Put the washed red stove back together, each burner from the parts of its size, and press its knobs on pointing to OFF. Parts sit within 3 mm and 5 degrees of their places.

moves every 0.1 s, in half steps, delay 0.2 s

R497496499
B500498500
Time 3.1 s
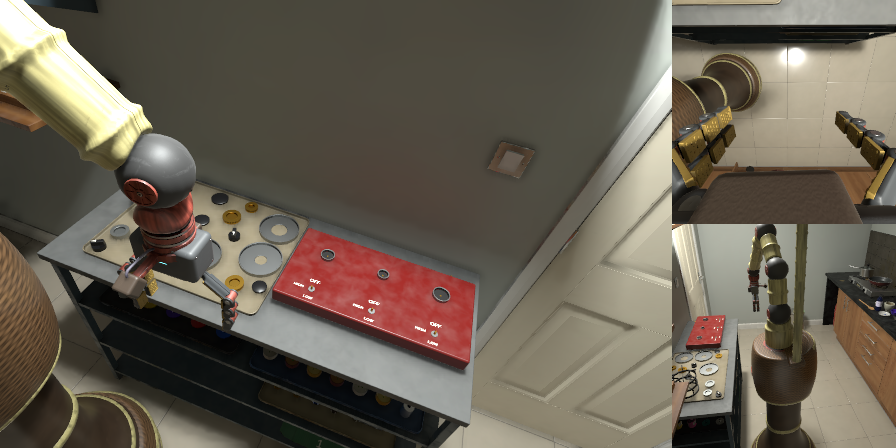C543 R461639340499600500596501472132e383500348

B500494500
B500487500
B500480500
B500474500
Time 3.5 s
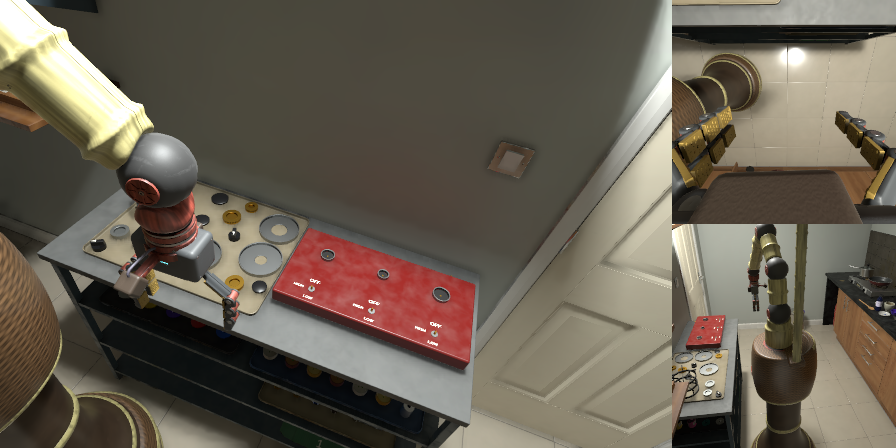C543 R462639340499600500596501472132e384501348

B500468500
B500462500
B500457500
B500453500
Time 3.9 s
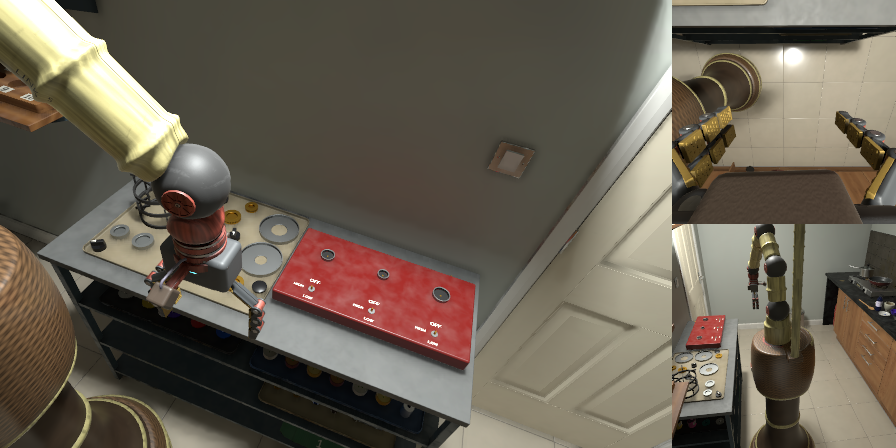C543 R473639337499600500596501472132e394501345

B500449500
B500446500
B500445500
B501444501
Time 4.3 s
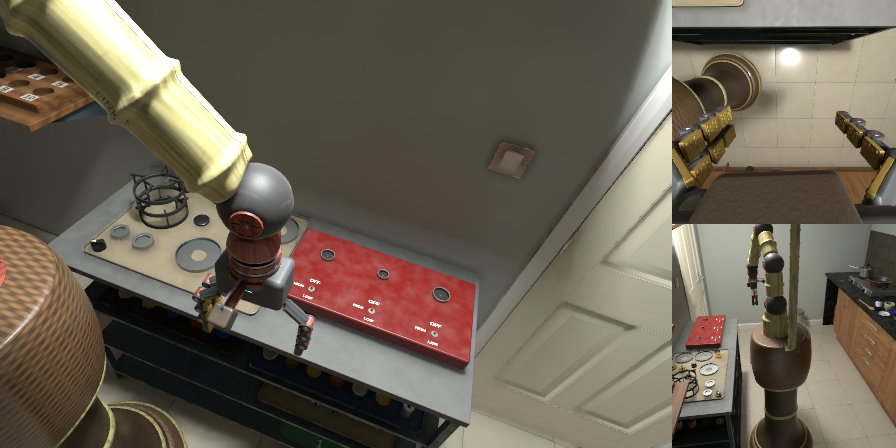C543 R492639331499600500596501472132e412501340

R495496498 B501443501
B500443500
B500445500
B500447500
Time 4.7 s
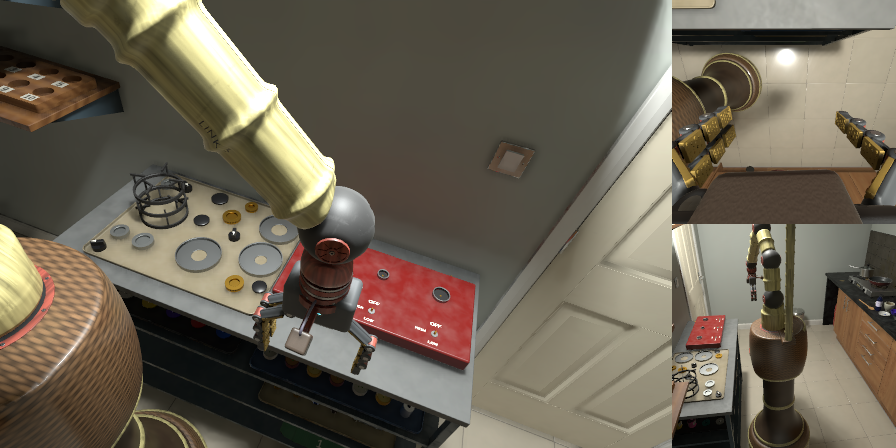C543 R514639325499600500596501472132e434500333

B500450500
B500454500
B500459500
B500463500
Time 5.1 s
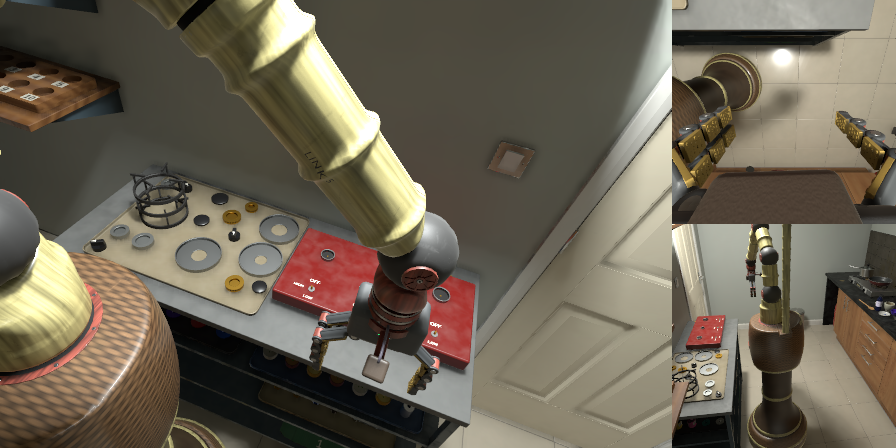C543 R535639319499600500596501472132e454500327

B500469500
B500475500
B500482500
B500488500
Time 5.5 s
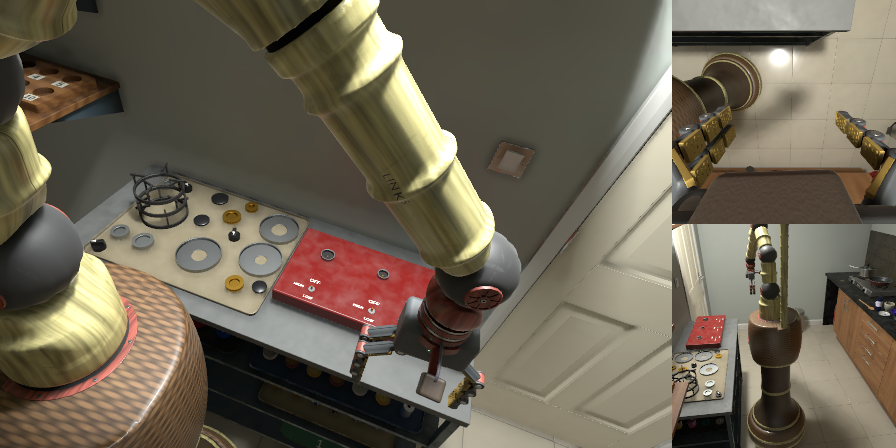C543 R549639315499600500596501472132e469500323

hold
hold
hold
hold
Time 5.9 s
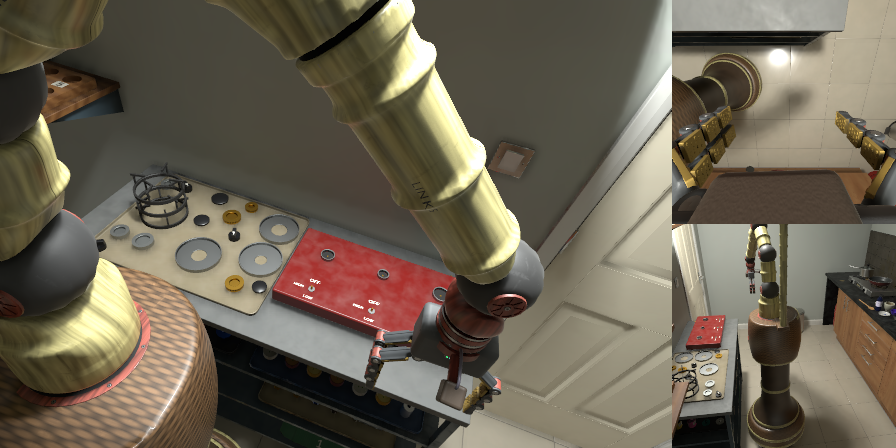C543 R552639314499600500596501472132e474500322

hold
hold
hold
hold
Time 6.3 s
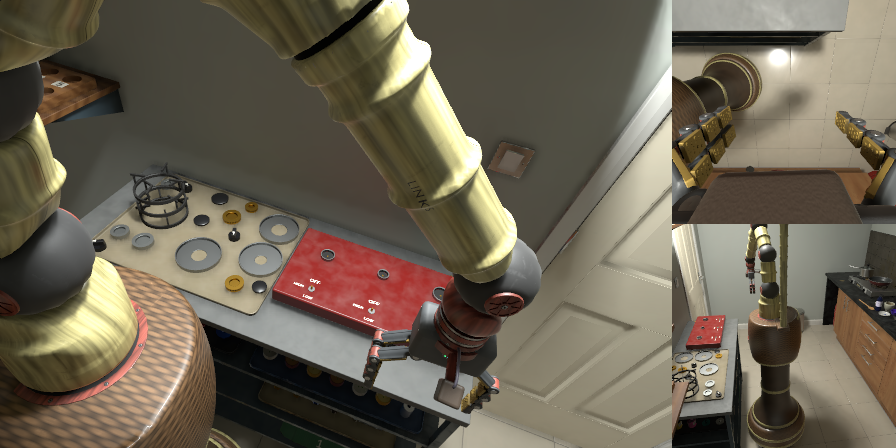C543 R552639314499600500596501472132e475501321

hold
hold
R497506499e506510499
R499518498e506524499
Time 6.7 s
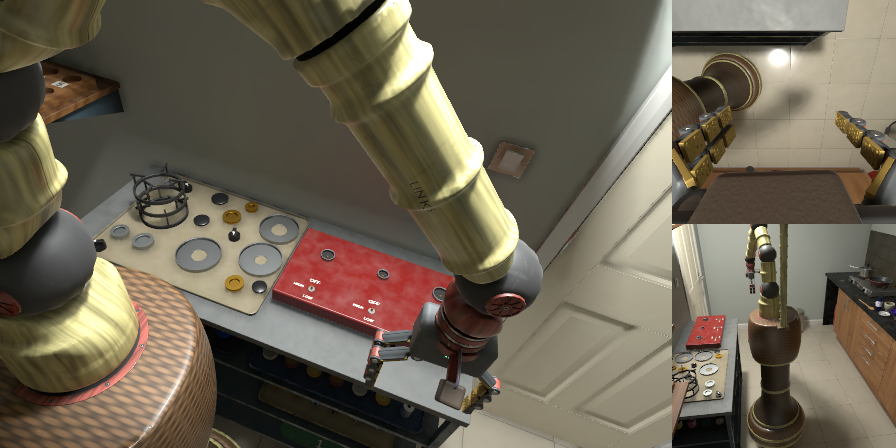C543 R552639314499600500596501472132e475500321

R496534497e506540499
R496546497e506548499
R496552497e509552500
R497550499e509550500
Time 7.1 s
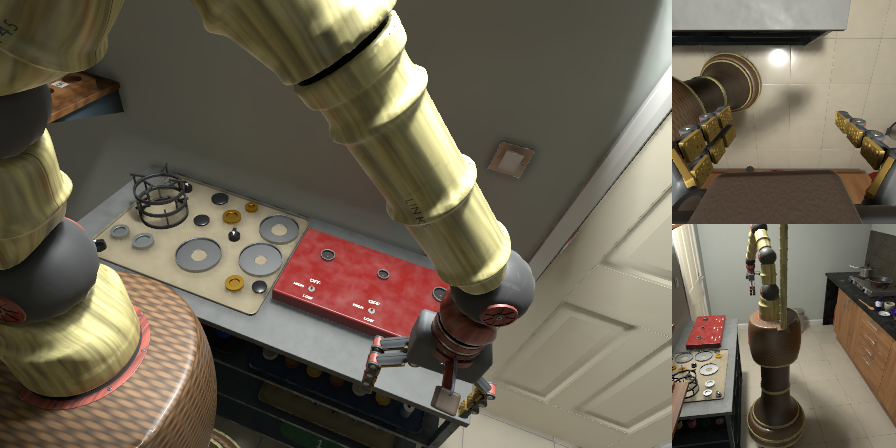C543 R552645314499600500596501472132e475504321

R497542499e506546499
R497536499e503542501
R497534499e502542499
R497538499e504544500
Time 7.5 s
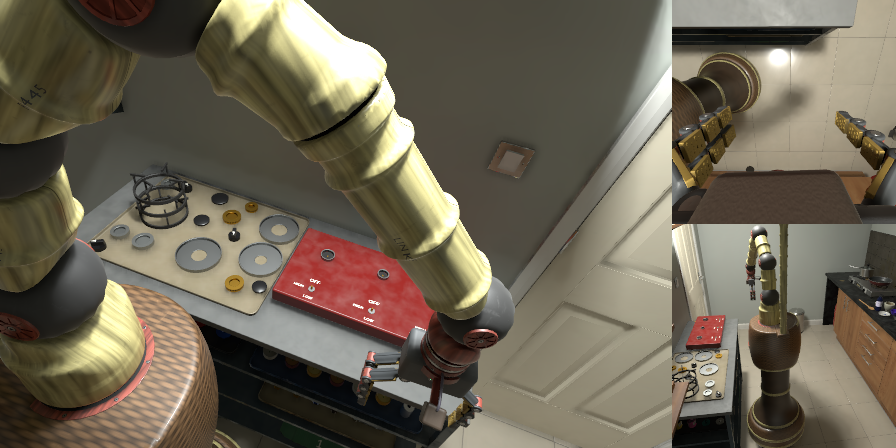C543 R552655314499600500596501472132e476514321

R497536499e504544500
R499538498e504544500
R499536498e504544498
R496532497e500542500
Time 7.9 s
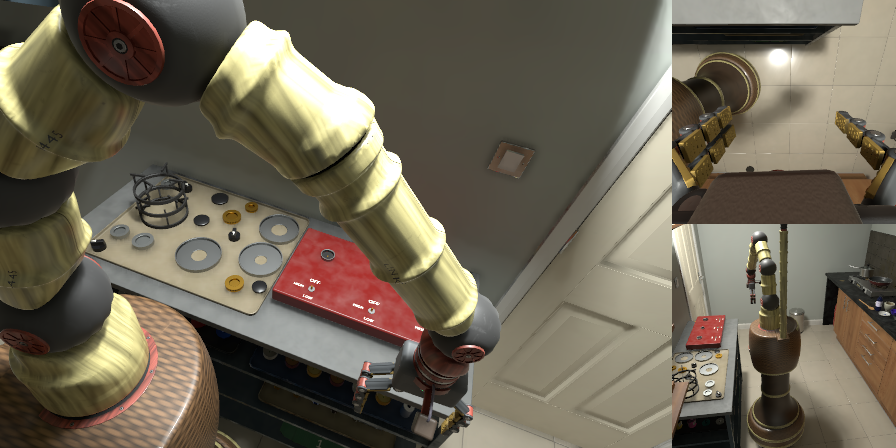C543 R552663314499600500596501472132e476523321

R496518497e496532500
hold
R497496499
hold
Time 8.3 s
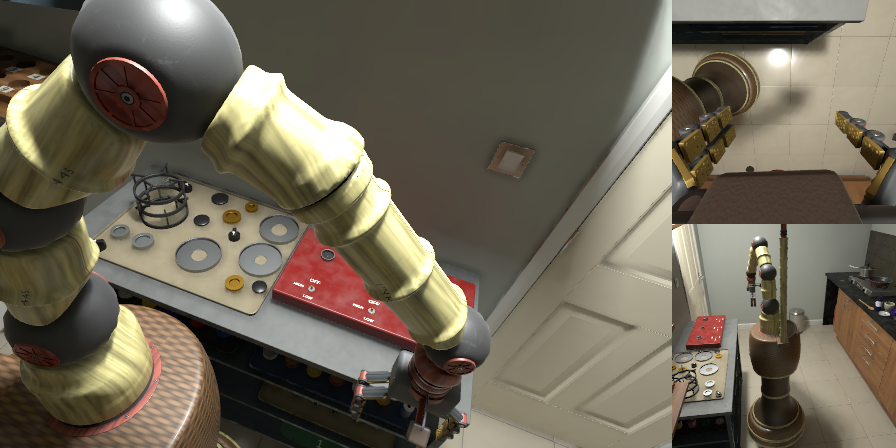C543 R552669314499600500596501472132e475530321

hold
hold
R489498514500500500460
R480498535500500500460
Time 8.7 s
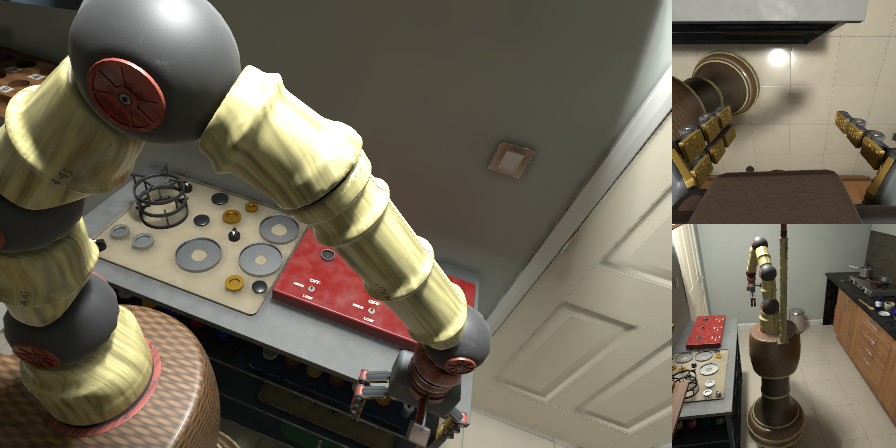C543 R552669314499600500596501472132e475531321

R468498561500500500460
R459500579
R452500591
R448500596502500499460
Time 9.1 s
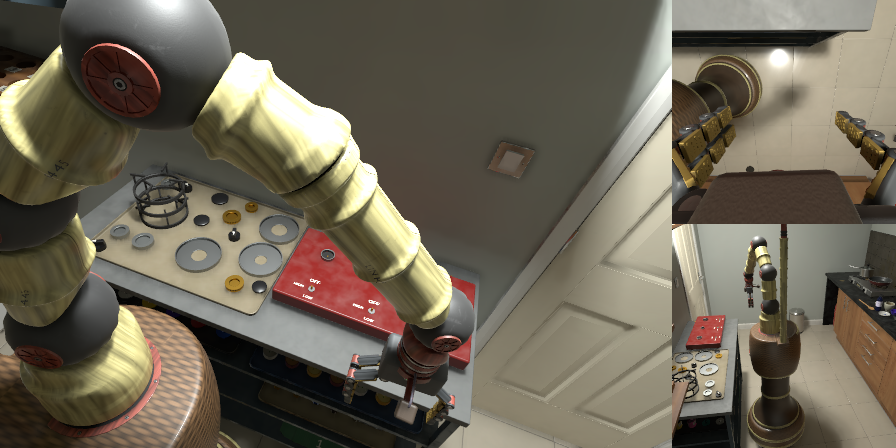C543 R548669323499600499596501472130e472529324

R445498599502500499460
R444498598503500501460
R442500599503502501460
R442500599504502500460
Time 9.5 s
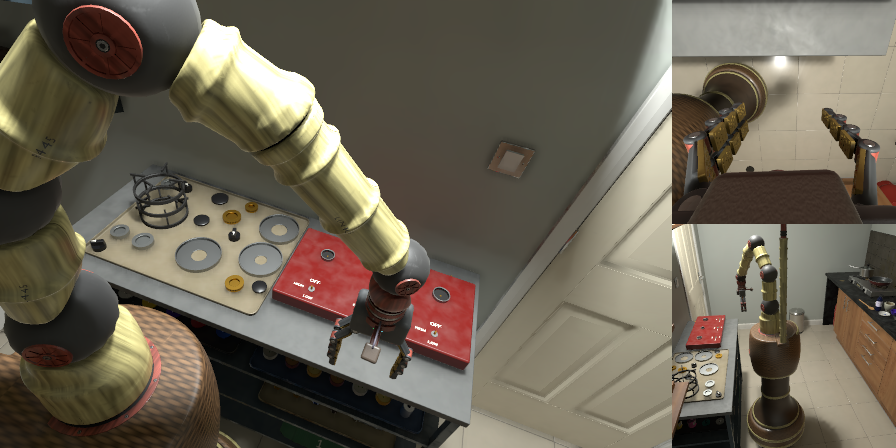C543 R538670343500600499596500472098e465527331

R440500598503500501460
R437500597503500501460
R437500597503500501460
R436500595503502501467
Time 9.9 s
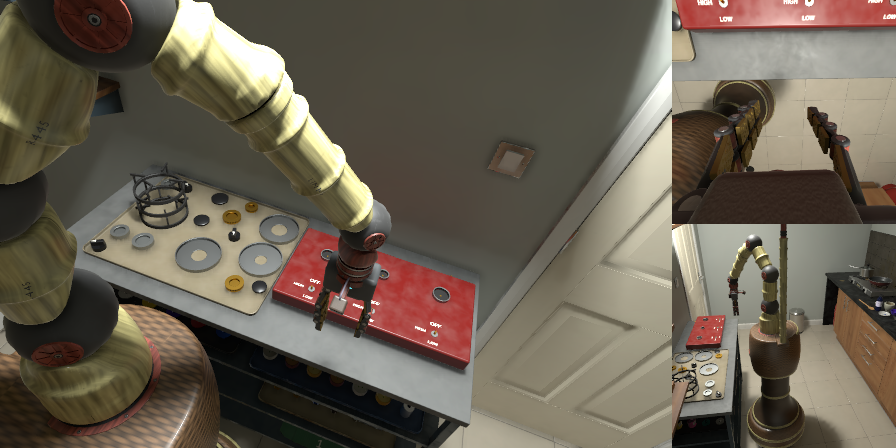C543 R527670363500600499596499471061e459526337

R435498593
R433498594
R431498595
R431500593504500503500
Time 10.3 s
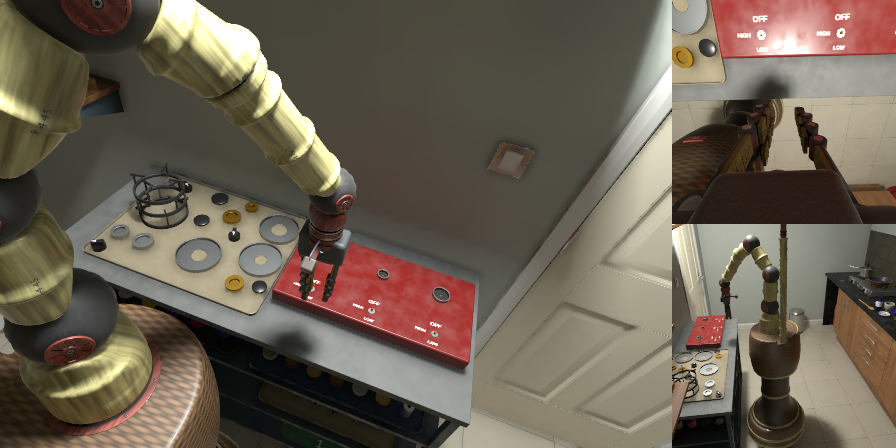C543 R514671382501600499595499470025e454525343

R430500591
R430500591504502503500
R429498590
R426500589
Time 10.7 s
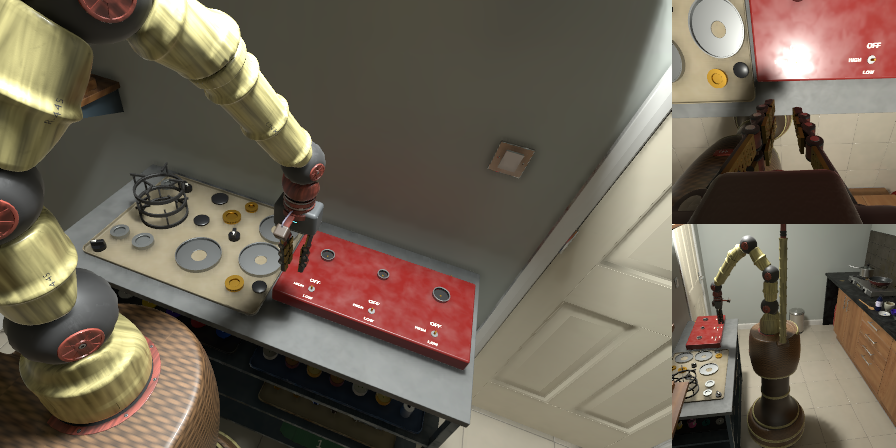C543 R500671401500600499595499470024e450525349

R425500587
R425500587
R425498587503502501500
R422500586
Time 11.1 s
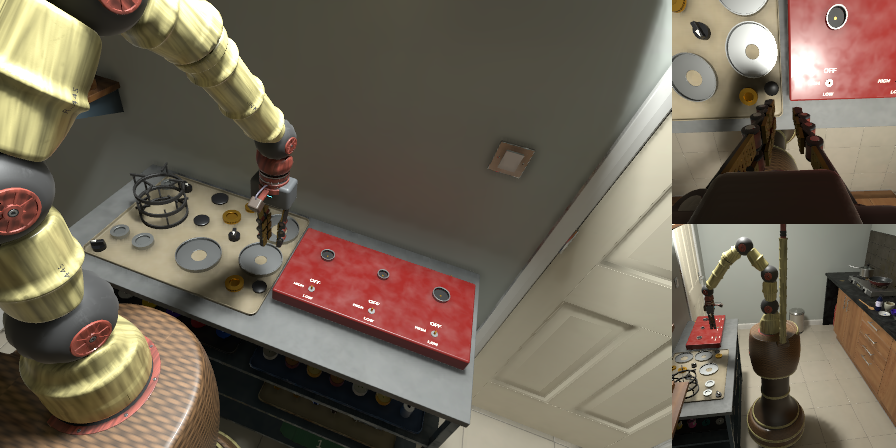C543 R485672419501600499595499469024e447527357

R422498584
R422500582502500504500
R429498576
R437500566
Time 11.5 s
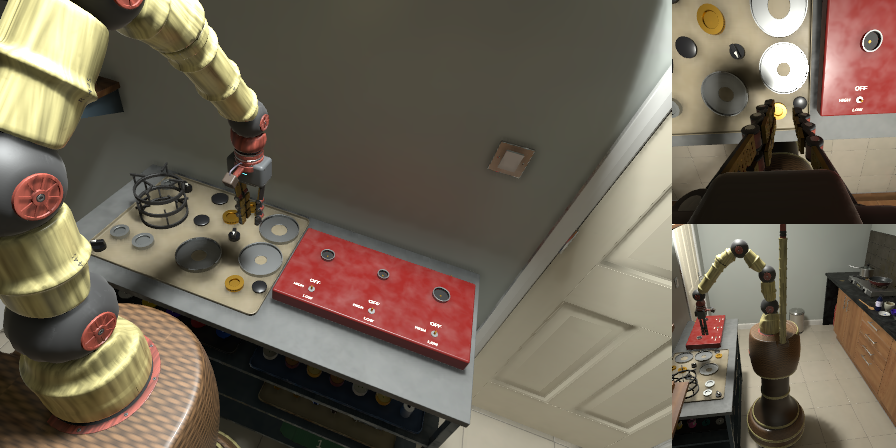C543 R470672437501600499595499468024e443529366

R453498548
R468498530
R486496512
hold
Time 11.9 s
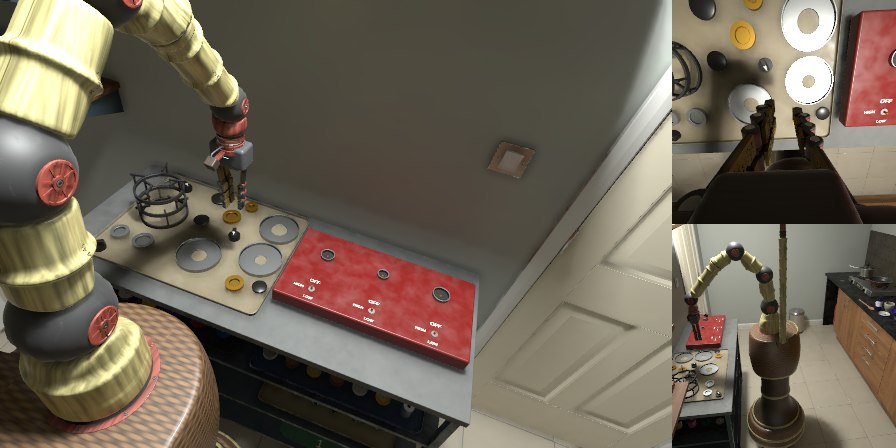C543 R458672449500600499595499468024e439531374

hold
hold
R502498499
hold
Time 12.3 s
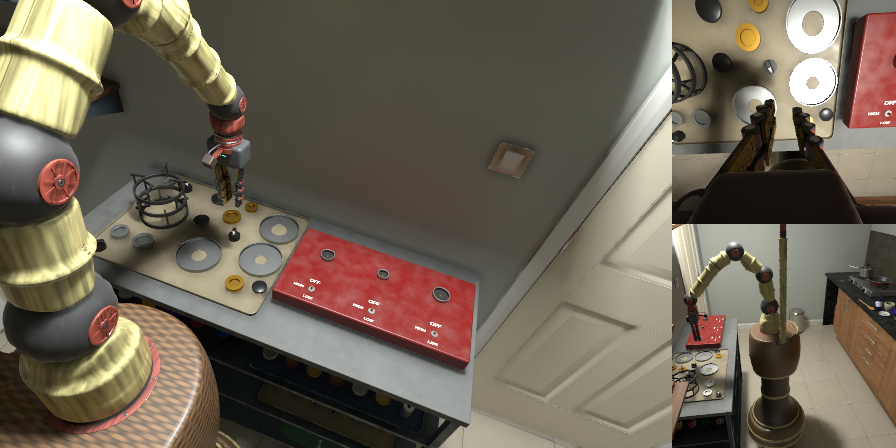C543 R457672450500600500595500468024e438532375

hold
R503496496
hold
hold
R503496496
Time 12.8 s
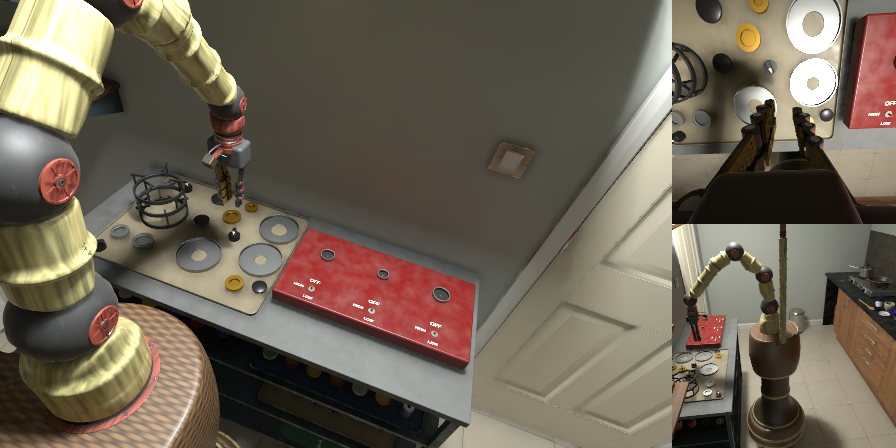C543 R457672451500600500595500468024e438532375

hold
R504502503
R507512514
R514526529
R523538545
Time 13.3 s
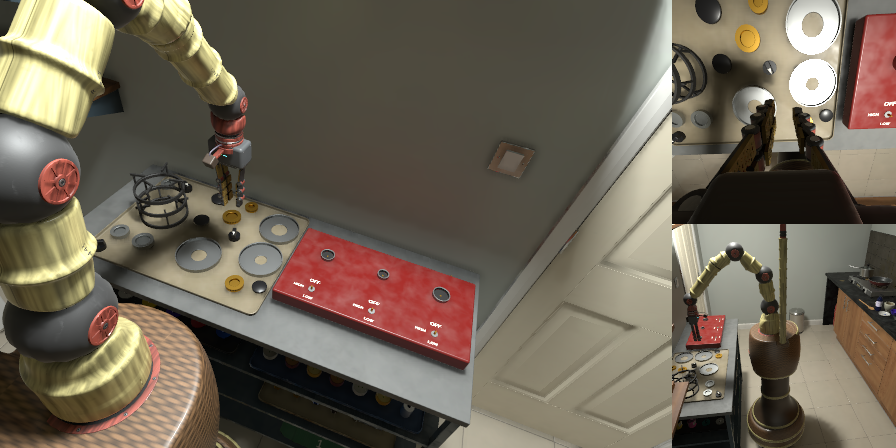C543 R457673451500600500595500468024e438532375

R527550558
R531558565
R530562568
R531564570
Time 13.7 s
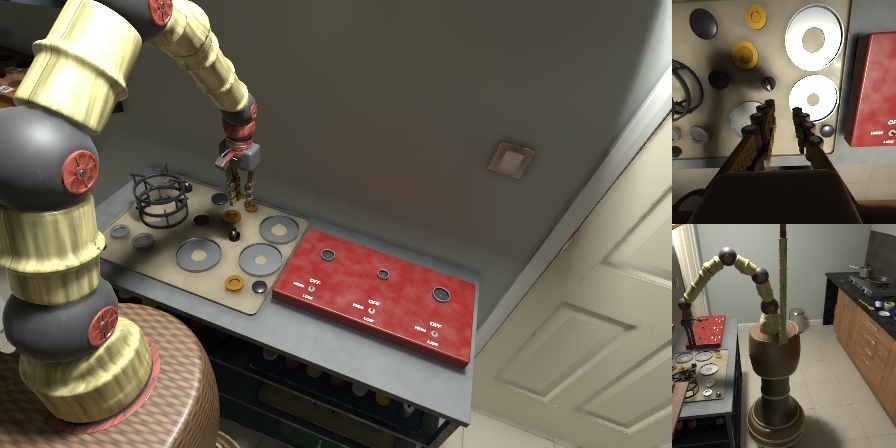C543 R462682461500600499595500468024e442539385

R530566568
R531568565
R529566557
R523564546
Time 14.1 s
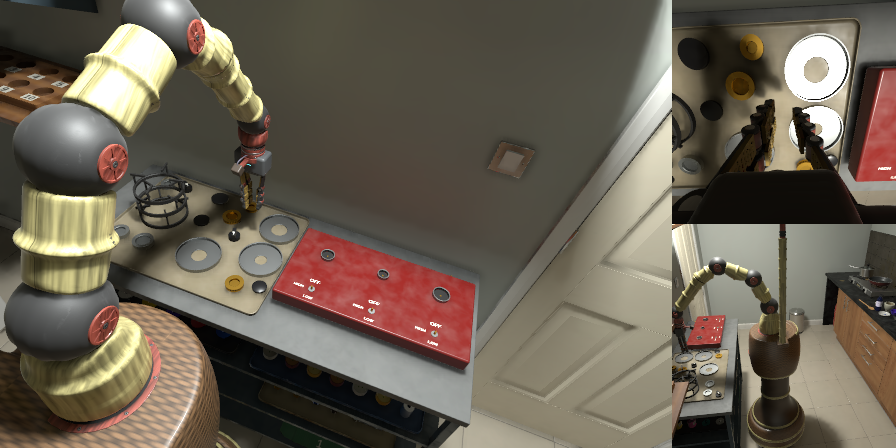C543 R467696476499600499595500468024e447552401

R515554530
R507538514
R504520503
R502506499
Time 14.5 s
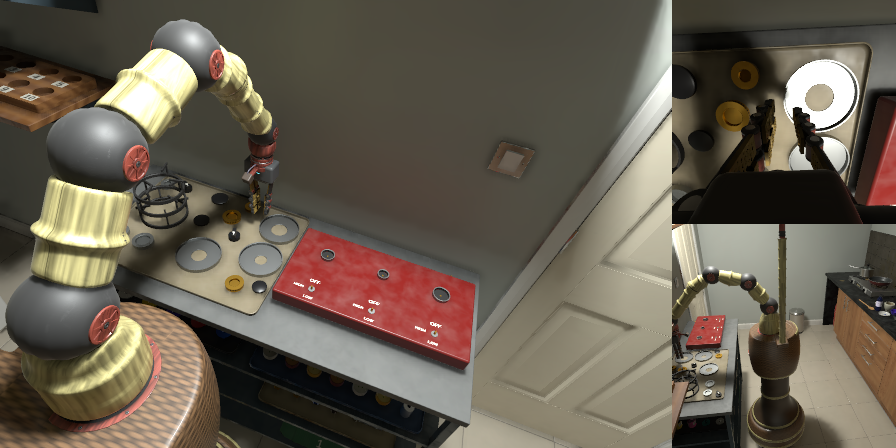C543 R471708484499600499595500468024e450566411

hold
hold
hold
R501512497
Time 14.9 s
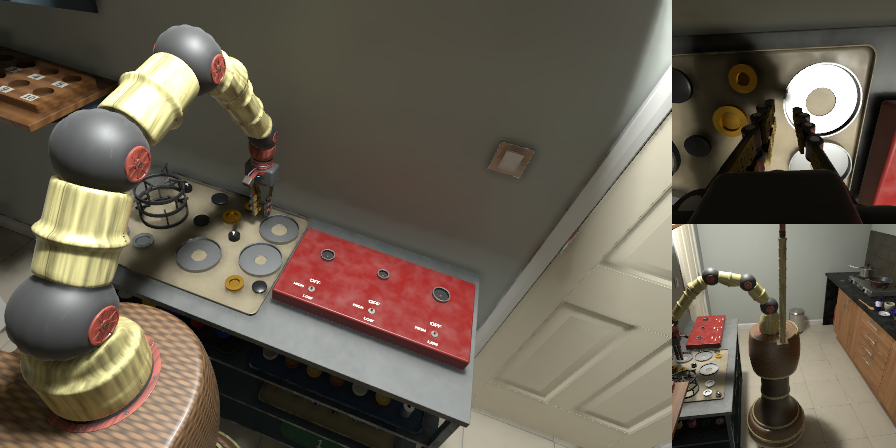C543 R472711485500600500595500468024e451568412

R503526496
R502540495
R501542497
R500536496
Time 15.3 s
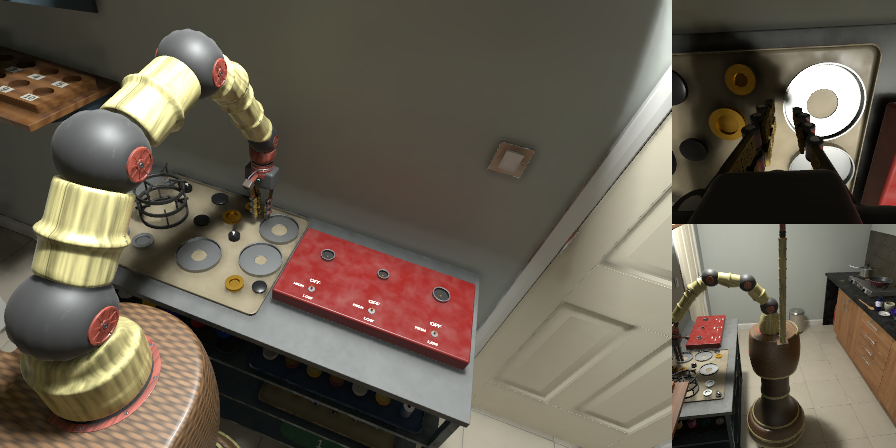C543 R472715485500600500595500468024e451570413

R501522497502500499476
R501508497
R501502497
hold
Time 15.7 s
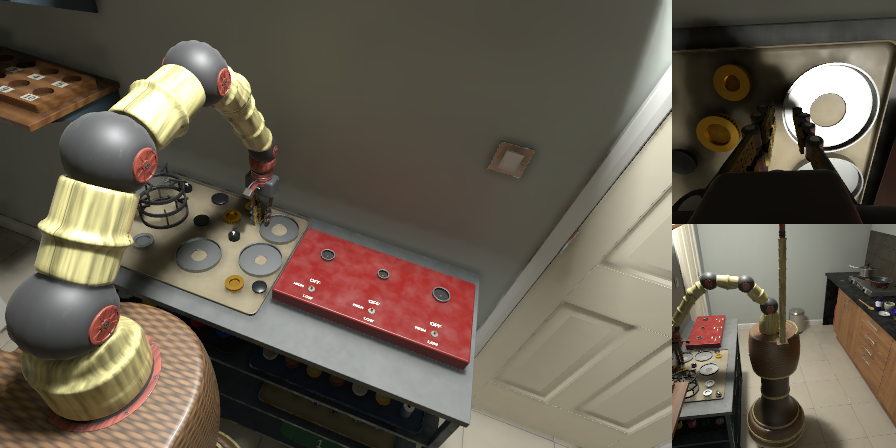C543 R472722485500600500595500468024e452574416

hold
hold
hold
hold
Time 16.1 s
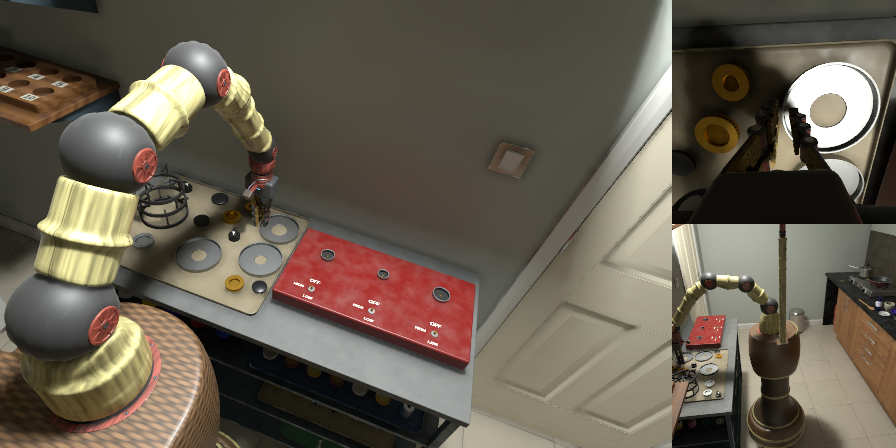C543 R472722485500600500595500468010e452575416

hold
hold
hold
R501494497
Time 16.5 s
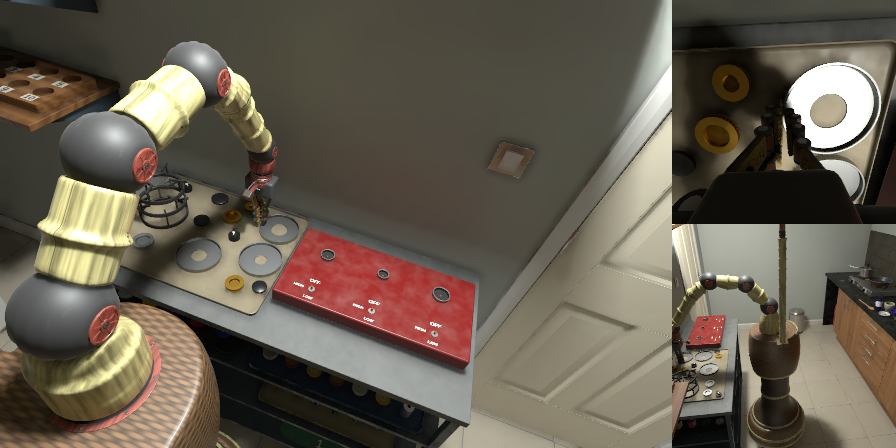C543 R472722485500600500595500468002e452575416

hold
hold
hold
R501478497
R501456497
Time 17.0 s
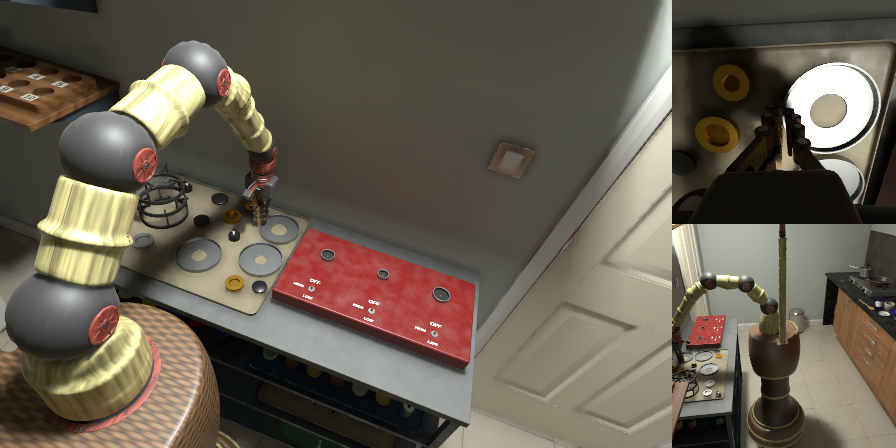C543 R472722485500600500595500468002e452575416

R506426495
R514410488
R537404479
R557414467
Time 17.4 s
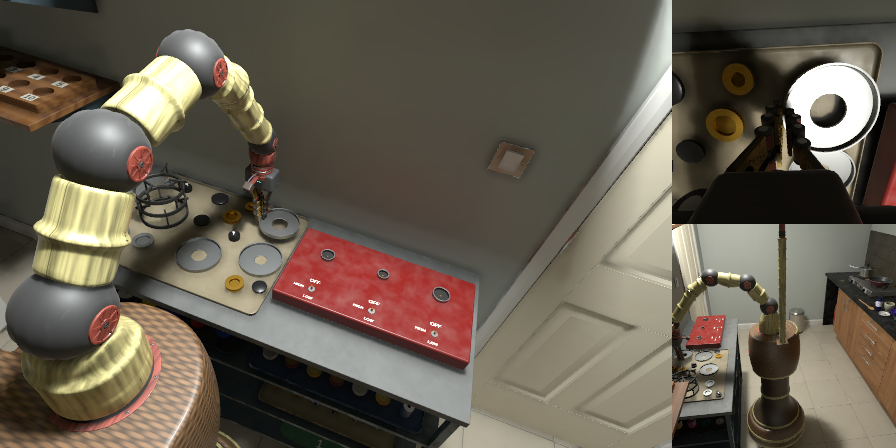C543 R472713484500600501595500468002e451569413

R580444455
R595468448
R602488444497500499500
R604490445
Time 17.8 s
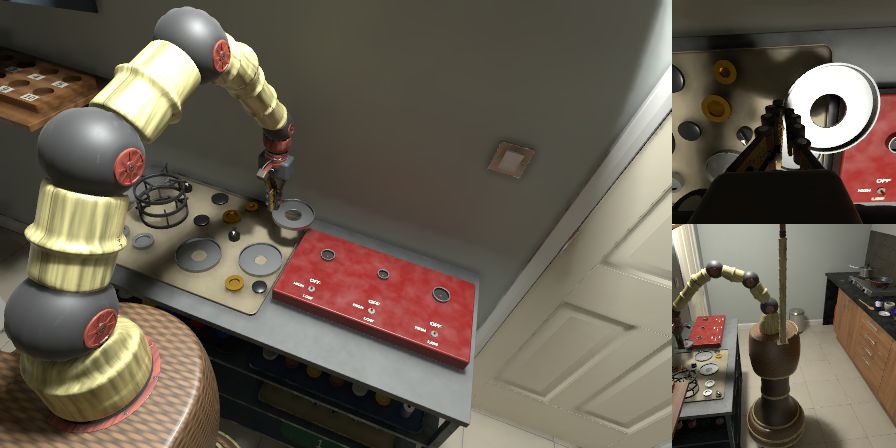C543 R485698478500600501595501468002e455559404

R602492444
R601490442
R601492442
R602492444
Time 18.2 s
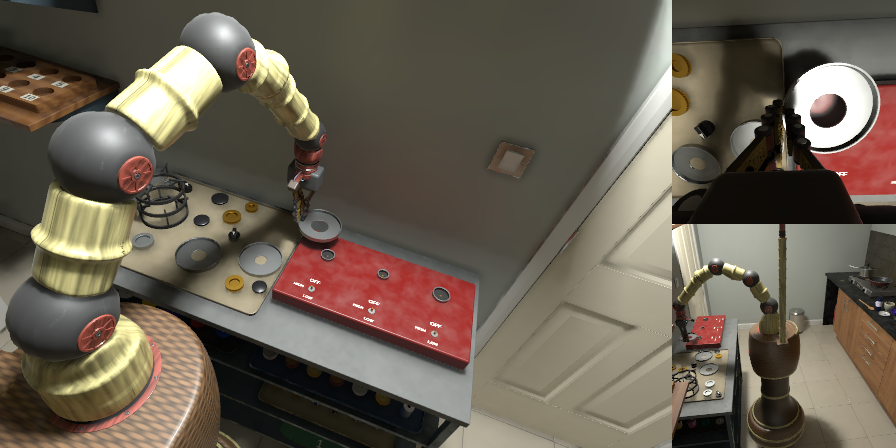C543 R506697467499600500595501468002e466557398

R600492445
R598490446
R597492444
R597490444
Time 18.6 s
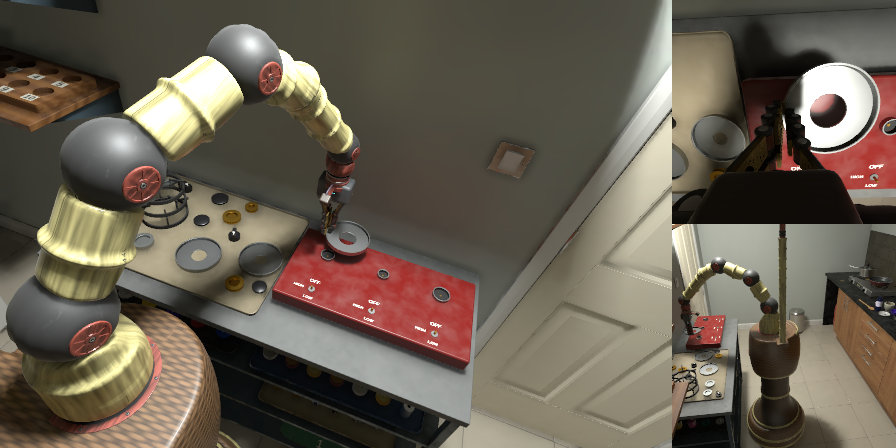C543 R527696456499600500595501468002e476558392

R599490443
R597490444
R598490446
R597492444
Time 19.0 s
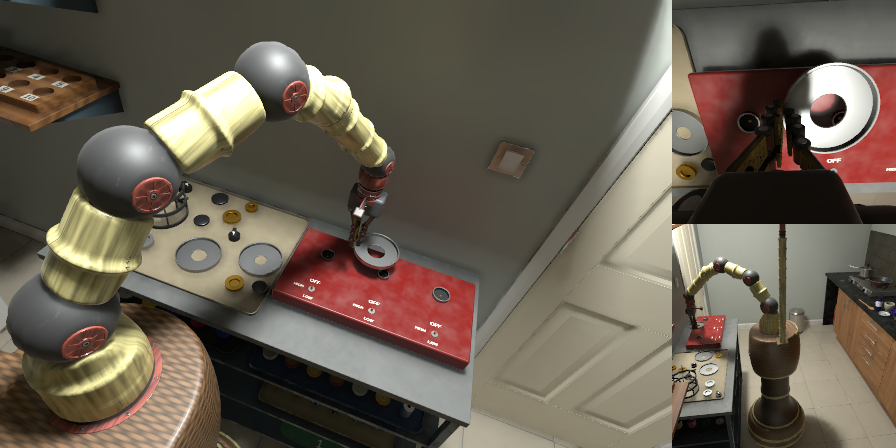C543 R547695445499600500595501468002e487560387

R599492443
R597492444
R597494444
R596496447
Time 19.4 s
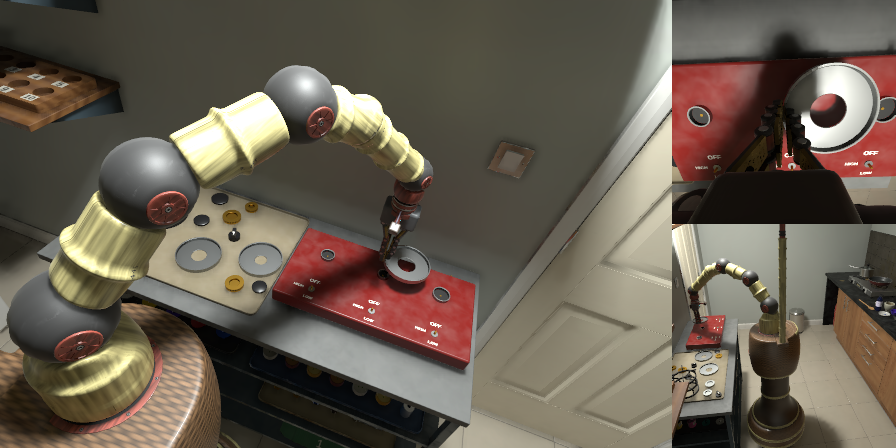C543 R568694434499600500595501468002e497565381

R588500449
R576506455
R550514470
R524516486
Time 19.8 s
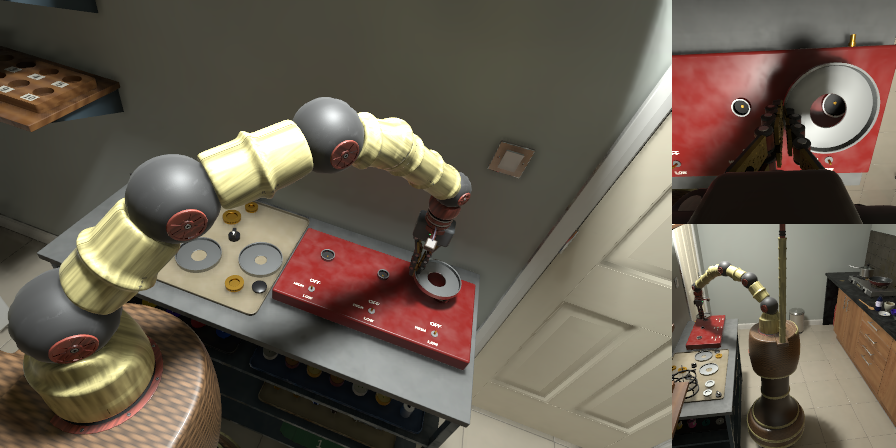C543 R588695423499600500595502468002e508573376

R504510496
hold
hold
R496496497499500498500
